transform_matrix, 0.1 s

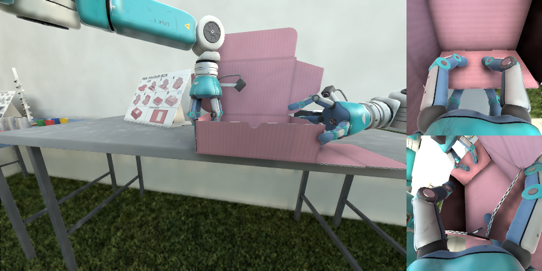R 523 -142 56, -1 98 -22, 3 -22 -98, 70, tips 0 -48 123, 87 0 114, 0 35 123, -89 0 112. L 541 77 49, -1 1 -100, -74 -67 1, 31, tips 0 25 123, 24 0 123, 0 -19 122, -19 0 122. Base. Head 10 14. Camera 172 17 118, 95 17 -25, 18 -98 0
right matrix: 0.999 0.033 -0.009 0.523 0.016 -0.217 0.976 -0.142 0.031 -0.976 -0.218 0.056; gripper: 0.070; thumb: 0.000 -0.048 0.123; index: 0.087 0.000 0.114; middle: 0.000 0.035 0.123; ring: -0.089 0.000 0.112
left matrix: 0.668 -0.744 -0.013 0.541 -0.744 -0.668 0.005 0.077 -0.012 0.006 -1.000 0.049; gripper: 0.031; thumb: 0.000 0.025 0.123; index: 0.024 0.000 0.123; middle: 0.000 -0.019 0.122; ring: -0.019 0.000 0.122
base: 0.000 0.000 0.000
head: 0.179 0.251

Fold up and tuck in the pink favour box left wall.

right matrix: 0.999 0.032 -0.009 0.523 0.015 -0.214 0.977 -0.143 0.029 -0.976 -0.215 0.055; gripper: 0.072; index: 0.086 0.000 0.114; middle: 0.000 0.037 0.122; ring: -0.088 0.000 0.112
left matrix: 0.668 -0.744 -0.013 0.542 -0.744 -0.668 0.006 0.077 -0.013 0.006 -1.000 0.049; index: 0.023 0.000 0.123; ring: -0.019 0.000 0.123
